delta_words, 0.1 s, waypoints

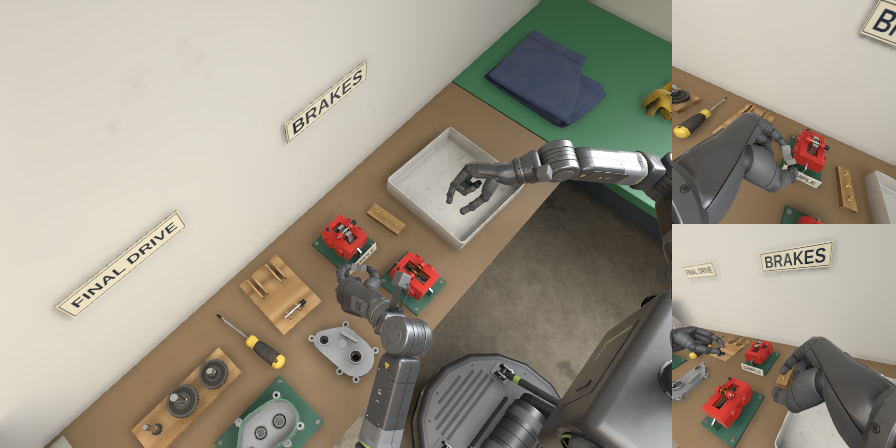R 264 909 520, -53 71 -47, -78 -18 60, 11, tips 15 28 124, 15 65 125, 6 44 75, -10 40 66, -22 39 60. L 38 946 377, 13 62 78, 99 -4 -13, 21, tips 15 -22 124, 15 -71 125, 7 -44 65, -10 -42 58, -21 -40 53. Base. Camera 1904, -1 89 46, 100 1 0

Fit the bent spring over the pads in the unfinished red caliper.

R right 0t500500500i499500500m500500500r500500500l501500499 L right 35 away 4 tipaway 1 cw 10 close 15t500494499i501506499m500500500r500500500l500500500 B501500500
